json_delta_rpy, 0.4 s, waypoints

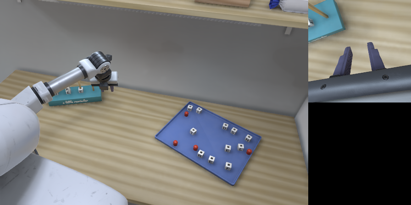R 823 213 146, 37 18 -91, 42 -91 -1, 32. Base. Camera 91 -289 867, 69 26 -68, 36 -93 2

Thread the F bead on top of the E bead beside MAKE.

{"arm": {"position": {"x": -28.7, "y": -150.8, "z": -23.9}, "rotation": {"roll": 0.1, "pitch": -0.1, "yaw": -5.6}}}
